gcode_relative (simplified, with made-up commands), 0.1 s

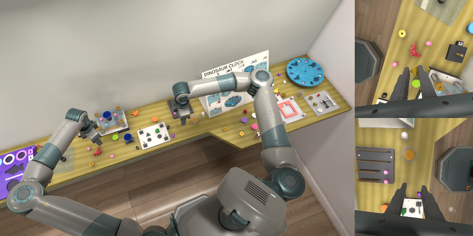R 570 -70 978, 0 0 -100, -99 14 0, 37. L 636 373 967, 0 1 -100, 91 42 0, 22. Base. Camera 61 143 2041, 44 -16 -88, -40 -92 -3

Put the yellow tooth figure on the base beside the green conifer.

T1 G91 G1 X-3.3 Y-23.7 Z0.0 A0.1 B-0.2 C-0.8 S37.1
T2 G91 G1 X-4.6 Y-23.5 Z-0.2 A0.1 B-0.1 C2.9 S0.0
